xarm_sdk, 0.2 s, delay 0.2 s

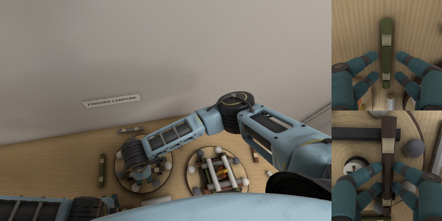R 263 47 821, 0 -1 -100, -100 -2 0, 12, tips 18 -13 131, 19 16 131, -19 15 131, -19 -14 130. L 151 180 804, 0 0 -100, 100 -4 0, 26, tips 18 21 131, 19 -21 131, -19 -21 131, -19 21 131. Base. Camera 122 -12 1463, 54 -11 -84, -19 -98 0
right.set_servo_cartesian([262.9, 46.8, 820.8, 180.0, -0.3, -88.8])
right.set_gripper_position(94)
right.move_thumb(18.4, -12.6, 130.9)
right.move_index(18.6, 15.9, 131.2)
right.move_middle(-18.6, 14.9, 130.6)
right.move_ring(-18.6, -13.8, 130.5)
left.set_servo_cartesian([150.6, 179.9, 804.1, -179.9, 0.0, 87.8])
left.set_gripper_position(195)
left.move_thumb(18.2, 20.8, 131.2)
left.move_index(18.6, -20.9, 131.2)
left.move_middle(-18.6, -20.5, 131.1)
left.move_ring(-18.6, 20.9, 131.0)
base.move(0.0, 0.0, 0.0)

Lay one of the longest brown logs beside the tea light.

right.set_servo_cartesian([263.6, 46.5, 813.4, 179.8, -0.9, -88.8])
right.set_gripper_position(0)
right.move_thumb(18.4, -1.5, 126.8)
right.move_index(18.6, -4.0, 122.6)
right.move_middle(-18.6, -3.8, 122.6)
right.move_ring(-18.6, 1.4, 123.4)
left.set_servo_cartesian([150.6, 179.8, 804.2, -179.9, -0.1, 87.8])
left.set_gripper_position(192)
left.move_thumb(18.2, 20.6, 131.2)
left.move_index(18.6, -21.5, 130.8)
left.move_middle(-18.6, -20.7, 130.6)
left.move_ring(-18.6, 21.4, 131.0)
base.move(-0.2, -0.1, 0.0)
